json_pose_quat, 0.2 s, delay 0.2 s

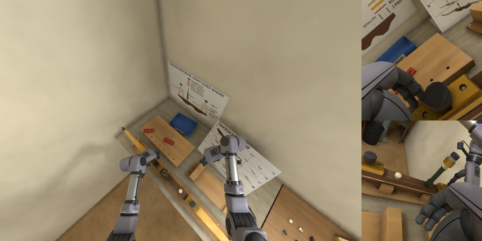R 430 -169 181, 0 0 -100, -25 97 0, 47, tips 15 16 124, 23 78 125, 5 78 126, -11 40 66, -27 38 59. L 462 182 89, 1 0 -100, -72 69 0, 55, tips 15 -12 124, 24 -82 125, 5 -82 125, -11 -40 66, -27 -38 59. Base. Head 0 58. Camera 229 0 968, 53 0 -85, 0 -100 0
{"right": {"position": [0.430, -0.169, 0.181], "rotation": [0.001, -0.126, 0.992, 0.001], "gripper": 0.047, "thumb": [0.015, 0.016, 0.124], "index": [0.023, 0.078, 0.125], "middle": [0.005, 0.078, 0.126], "ring": [-0.011, 0.040, 0.066], "little": [-0.027, 0.038, 0.059]}, "left": {"position": [0.462, 0.182, 0.089], "rotation": [0.003, -0.392, 0.920, 0.000], "gripper": 0.055, "thumb": [0.015, -0.012, 0.124], "index": [0.024, -0.082, 0.125], "middle": [0.005, -0.082, 0.125], "ring": [-0.011, -0.040, 0.066], "little": [-0.027, -0.038, 0.059]}, "base": [0.000, 0.000, 0.000], "head": [0.000, 1.011]}

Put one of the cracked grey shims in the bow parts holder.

{"right": {"position": [0.430, -0.170, 0.181], "thumb": [0.015, 0.015, 0.124], "ring": [-0.012, 0.040, 0.066]}, "left": {"gripper": 0.032, "thumb": [0.015, -0.025, 0.124], "index": [0.022, -0.070, 0.125], "middle": [0.005, -0.070, 0.125], "ring": [-0.012, -0.041, 0.065], "little": [-0.027, -0.038, 0.060]}}
